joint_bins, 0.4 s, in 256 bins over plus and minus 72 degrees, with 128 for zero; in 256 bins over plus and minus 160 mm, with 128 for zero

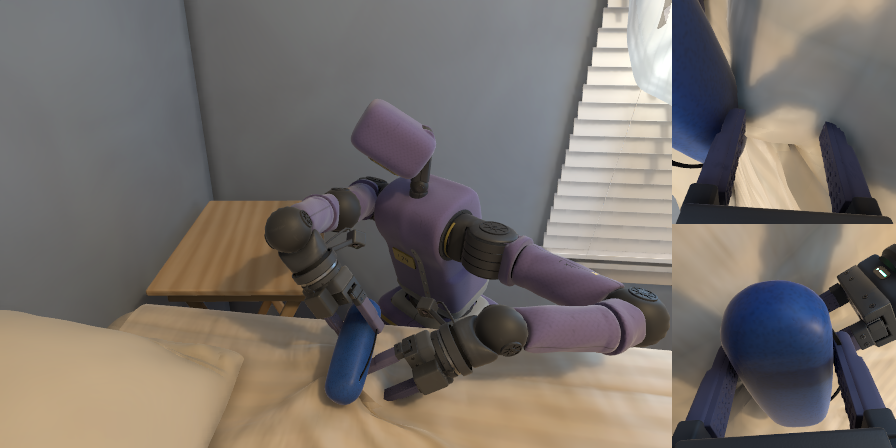R joints 129 -23 -78 14 125 -100 25, 439 155 777, -32 48 -81, -27 78 57, 58. L joints 113 93 -85 124 -76 38 -107, 447 214 725, 66 -54 -53, -35 40 -85, 47. Torso joints 19. Camera 747 487 1172, -56 -70 -45, -78 63 0

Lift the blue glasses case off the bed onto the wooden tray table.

129 127 128 126 128 127 127 182 128 128 128 128 128 128 128 217 128
